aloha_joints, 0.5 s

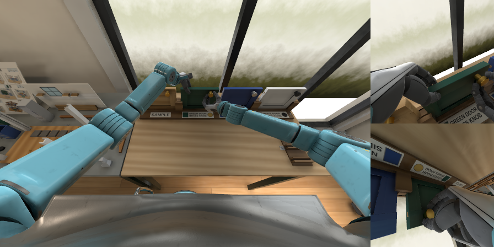R joints 51 38 -76 92 -1 -28 -64, 612 -141 163, 100 0 1, 1 69 -72, 24, tips 15 28 124, 24 66 125, 6 67 125. L joints 58 -1 -40 53 28 -55 42, 648 -19 171, 0 -42 -91, -100 0 0, 13, tips 15 -33 124, 24 -60 126, 7 -61 125. Torso joints 388. Base. Head 0 56. Camera 114 0 632, 56 0 -83, 0 -100 0
[1.005, -0.026, -0.699, 0.927, 0.493, -0.957, 0.726, 0.13, 0.015, -0.033, 0.124, 0.024, -0.060, 0.126, 0.007, -0.061, 0.125, 0.892, 0.663, -1.318, 1.610, -0.022, -0.492, -1.124, 0.25, 0.015, 0.028, 0.124, 0.024, 0.066, 0.125, 0.006, 0.067, 0.125, 0.388, 0.000, 0.000, 0.000, 0.000, 0.978]

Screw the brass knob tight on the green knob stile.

[1.004, -0.025, -0.699, 0.925, 0.494, -0.956, 0.723, 0.00, 0.018, -0.062, 0.112, 0.021, -0.045, 0.120, 0.006, -0.049, 0.120, 1.204, 0.377, -1.743, 1.506, 0.149, -1.326, -1.776, 0.28, 0.015, 0.026, 0.124, 0.024, 0.068, 0.125, 0.006, 0.067, 0.125, 0.387, 0.000, 0.000, 0.000, 0.000, 0.978]
